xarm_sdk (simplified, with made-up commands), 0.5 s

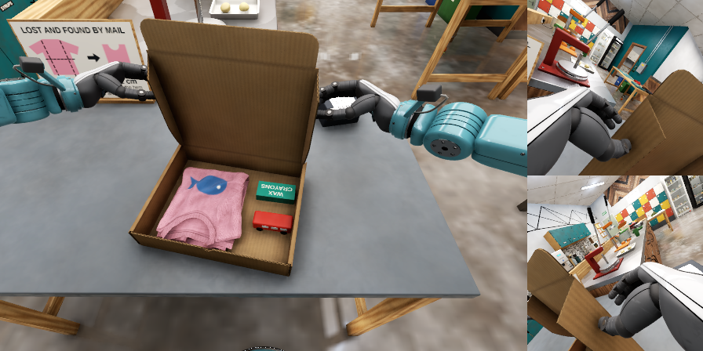R 560 -110 246, 6 96 -26, 100 -6 0, 33, tips 15 22 124, 21 70 126, 4 69 125. L 614 225 247, -6 -96 -26, -100 6 0, 30, tips 15 -25 124, 21 -69 125, 4 -70 125. Base. Head 0 52. Camera 142 0 559, 62 0 -79, 0 -100 0
right.set_servo_cartesian([559.7, -109.9, 245.5, -179.4, -74.8, 86.1])
right.set_gripper_position(289)
right.move_thumb(14.8, 22.0, 124.4)
right.move_index(20.9, 70.1, 125.5)
right.move_middle(4.0, 69.2, 124.9)
left.set_servo_cartesian([614.2, 225.2, 247.1, 178.9, -74.8, -92.5])
left.set_gripper_position(262)
left.move_thumb(15.4, -25.3, 123.9)
left.move_index(21.2, -69.5, 125.3)
left.move_middle(3.8, -70.3, 125.1)
base.move(0.0, 0.0, 0.0)
head.move(0.1, 52.0)

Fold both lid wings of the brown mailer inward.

right.set_servo_cartesian([564.1, -92.8, 245.0, -179.7, -74.8, 86.3])
right.set_gripper_position(279)
right.move_thumb(14.9, 23.1, 124.4)
right.move_index(21.0, 70.3, 125.9)
right.move_middle(4.0, 69.4, 125.0)
left.set_servo_cartesian([614.1, 224.4, 246.7, 179.1, -74.8, -92.6])
left.set_gripper_position(274)
left.move_thumb(14.9, -23.5, 124.5)
left.move_index(21.3, -68.5, 124.8)
left.move_middle(3.8, -69.6, 124.8)
base.move(-0.1, 0.1, 0.0)
